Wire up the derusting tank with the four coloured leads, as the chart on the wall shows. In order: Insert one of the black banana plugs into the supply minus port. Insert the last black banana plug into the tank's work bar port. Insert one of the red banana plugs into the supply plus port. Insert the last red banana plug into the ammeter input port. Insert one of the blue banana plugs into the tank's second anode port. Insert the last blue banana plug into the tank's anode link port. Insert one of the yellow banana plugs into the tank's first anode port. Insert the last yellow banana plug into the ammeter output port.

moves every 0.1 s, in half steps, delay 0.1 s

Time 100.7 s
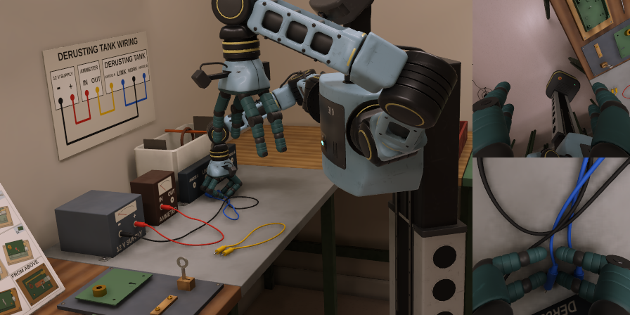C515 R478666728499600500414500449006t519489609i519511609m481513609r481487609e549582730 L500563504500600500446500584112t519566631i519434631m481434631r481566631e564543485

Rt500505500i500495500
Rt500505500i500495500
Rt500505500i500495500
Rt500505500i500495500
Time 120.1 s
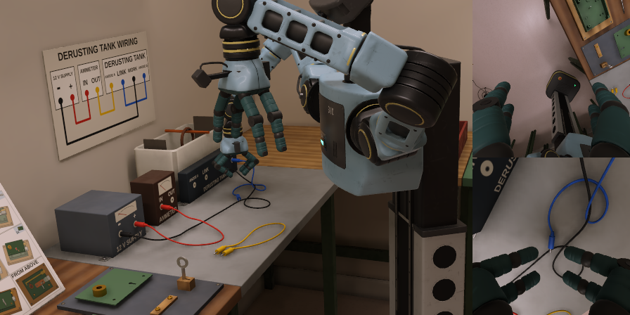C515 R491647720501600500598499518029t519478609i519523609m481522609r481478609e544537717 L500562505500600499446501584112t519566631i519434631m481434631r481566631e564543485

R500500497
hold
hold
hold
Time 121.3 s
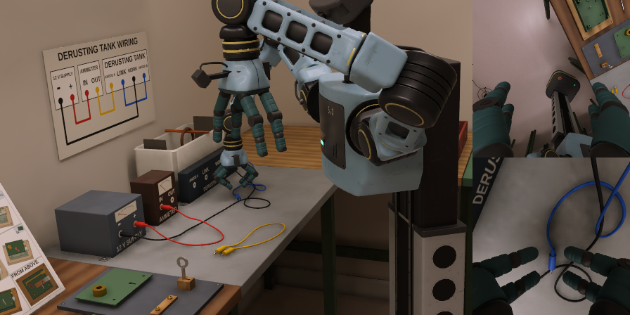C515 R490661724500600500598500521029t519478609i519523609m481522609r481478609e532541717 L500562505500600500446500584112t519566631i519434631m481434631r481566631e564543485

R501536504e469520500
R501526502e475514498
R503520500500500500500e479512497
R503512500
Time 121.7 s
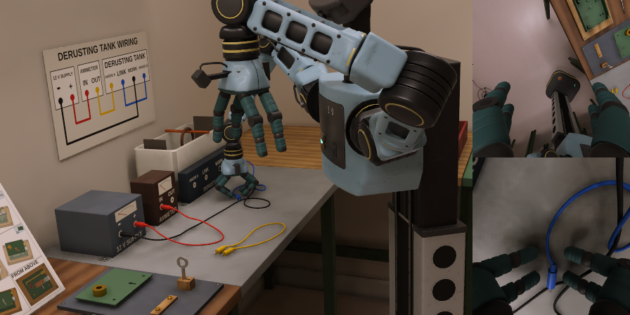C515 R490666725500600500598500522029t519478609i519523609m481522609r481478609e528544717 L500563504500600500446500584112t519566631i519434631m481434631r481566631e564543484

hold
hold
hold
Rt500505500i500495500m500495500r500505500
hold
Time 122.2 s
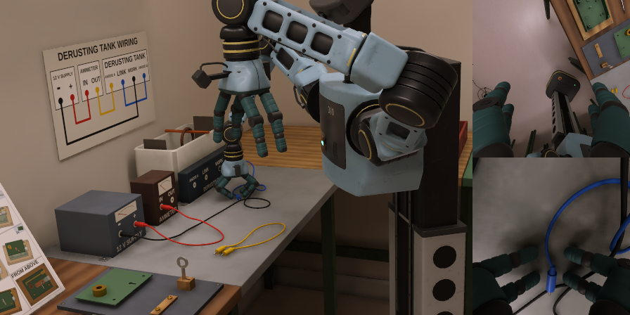C515 R490667725500600500598500522028t519478609i519522609m481522609r481478609e526545717 L500563504500600500446500584112t519566631i519434631m481434631r481566631e564543485

Rt500505500i500495500r500505500
Rt500505500i500495500m500496500r500505500
Rt500505501i500496501m500496501r500504501
Rt500505501i500496501m500496501r500504501
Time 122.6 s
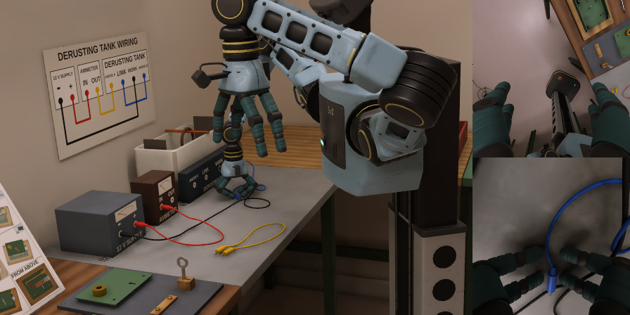C515 R490667725500600500598500522017t519484609i519517609m481517608r481483608e526545717 L500563504500600500446500584112t519566631i519434631m481434631r481566631e564543485

Rt500505501i500496501m500496501r500504501
Rt500505500i500495500m500495500r500505500
Rt500505500i500495500m500501500r500499500
Rt500505500i500495500m500501500r500499500
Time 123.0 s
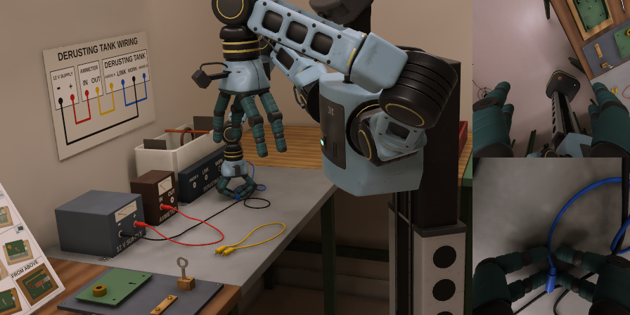C515 R490667725500600500598500522004t519491609i519511609m481513609r481488609e526545717 L500563504500600500446500584112t519566631i519434631m481434631r481566631e564543485

Rt500505500i500495500
Rt500505500i500495500
Rt500505500i500495500
Rt500505499i500494499
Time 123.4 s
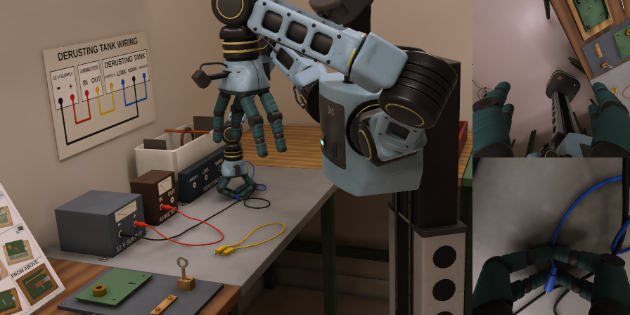C515 R490666725500600500598500522000t519495610i519508610m481514609r481487609e526544716 L500563504500600500446500584112t519566631i519434631m481434631r481566631e564543485

Rt500501499i500496499
Rt500503497i500496497m500497498r500503498
Rt500505496i500494495m500494497r500506497
Rt500506496i500492494m500493496r500507496
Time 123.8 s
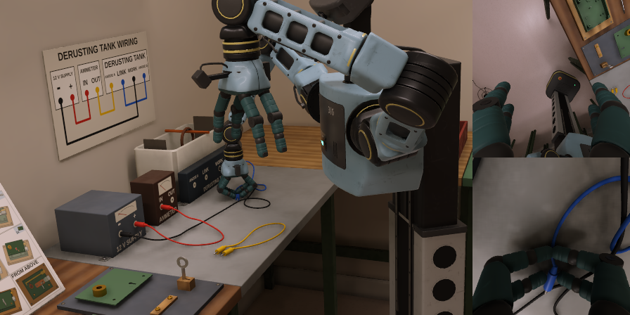C515 R490666725500600501598500522000t519495610i519508610m481514609r481487609e526544716 L500563504500600500446500584112t519566631i519434631m481434631r481566631e564543485

Rt500506496
hold
hold
R503484500
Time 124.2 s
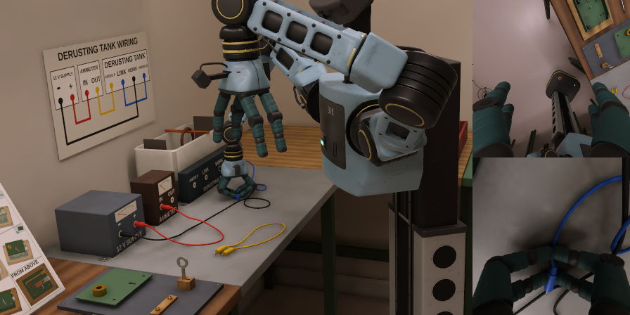C515 R490667725500600500598500522000t519496610i519508610m481513609r481488608e526544716 L500563504500600500446500584112t519566631i519434631m481434631r481566631e564543485

R503464500
R502438499
R503422500
R501414502
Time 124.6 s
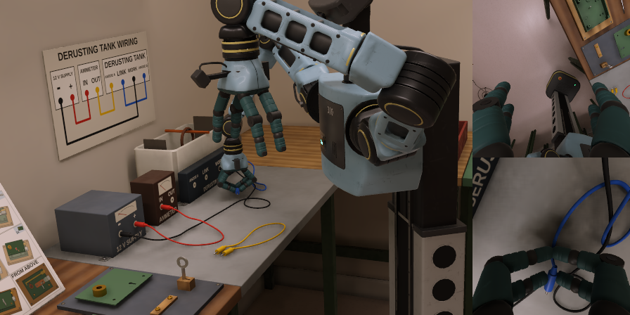C515 R490660725500600500598500522000t519496610i519508610m481513609r481488608e529541715 L499563505500600500446501584112t519566631i519434631m481434631r481566631e564543485

R502418506500494500500
R502444506500470500500
R502472506500442500500
R501490504499422498500
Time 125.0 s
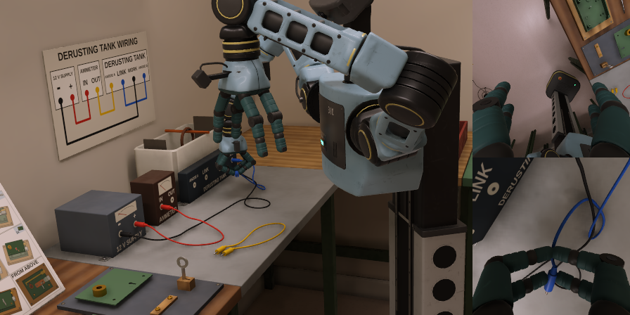C515 R490647726499600500593501537000t519496610i519508610m481513609r481488608e539533713 L500563504500600500446500584112t519566631i519434631m481434631r481566631e564543485

R501496504502414499500
R501498504502412499500e520516517
R503498503500412500500
R501498502500412500500
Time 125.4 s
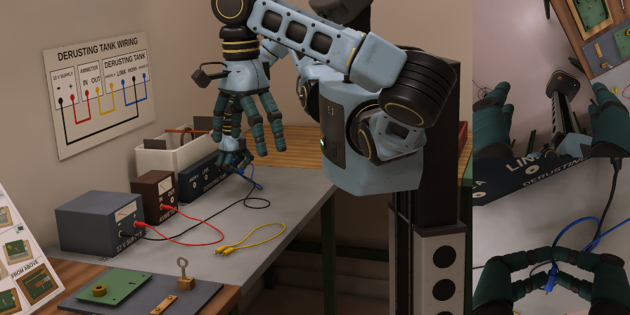C515 R490646727500600500561500579000t519496610i519508610m481513609r481488608e543537717 L500563504500600500446500584112t519566631i519434631m481434631r481566631e564543485

R503498503500412500500
R501500504500412500500
R501500504500412500500
R501500504500412500500
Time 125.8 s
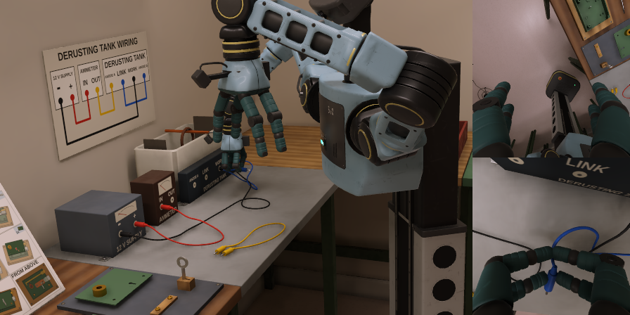C515 R490646727500600500517500598000t519496610i519508610m481513609r481488608e546539719 L500563504500600500446500584112t519566631i519434631m481434631r481566631e564543485

R501498504500412500500e511514509
R503498503500412500500
R501498504500412500500
R501500504500412500500
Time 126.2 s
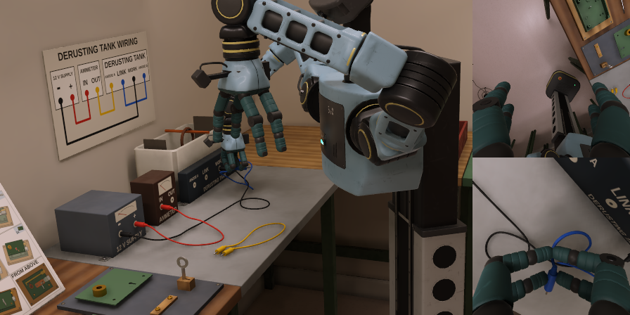C515 R490646728500600499464500593000t519496610i519508610m481513609r481488608e549542721 L500563504500600500446500584112t519566631i519434631m481434631r481566631e564543485

R501500504500412500500
R501500504500410500500
R501500504500410500500
R501500504500412500500
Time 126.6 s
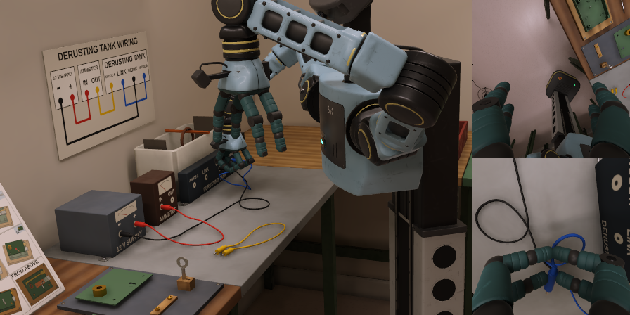C515 R490646729500600499420501560000t519496610i519508610m481513609r481488608e551545723 L500563504500600500446500584112t519566631i519434631m481434631r481566631e564543485

R501500504500412500500
R501500504500412500500
R501500504500412500500
R503500503501412502500
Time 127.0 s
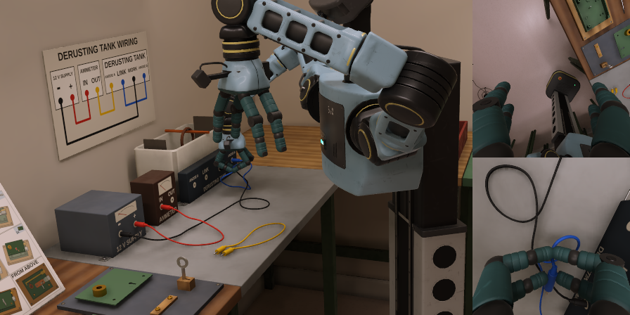C515 R489647730501600499401501510000t519496610i519508610m481513609r481488608e552548724 L500563504500600500446500584112t519566631i519434631m481434631r481566631e564543485

R501500504501412502500
R501500504502412499500
R501500504502412499500
R500502503500412500500
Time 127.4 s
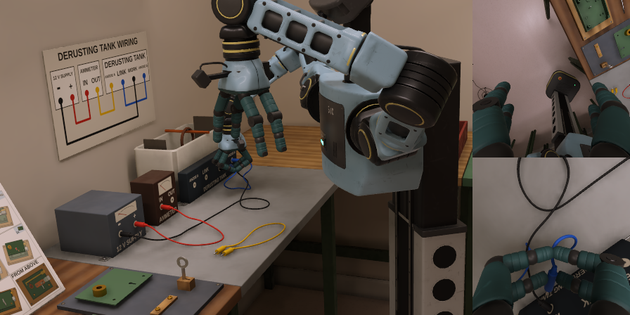C515 R489647731501600500410501457000t519496610i519508610m481513609r481488608e553550725 L500563504500600500446500584112t519566631i519434631m481434631r481566631e564543485

R500502503500412500500
R503502503500412500500
R501500504500412500500
R498504507500420500500
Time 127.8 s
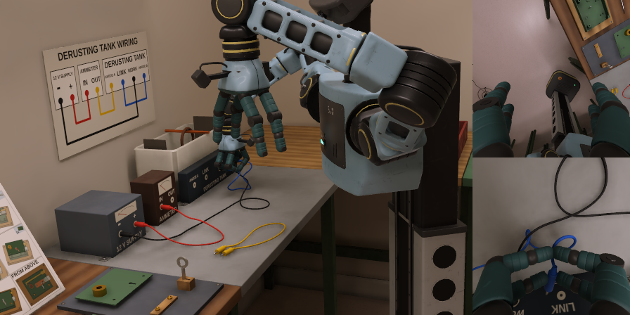C515 R489647731501600500445500416000t519496610i519508610m481513609r481488608e554552726 L500563504500600500446500584112t519566631i519434631m481434631r481566631e564543485

R493510511500432500500
R483524514500456500500
R475536516
R472540516
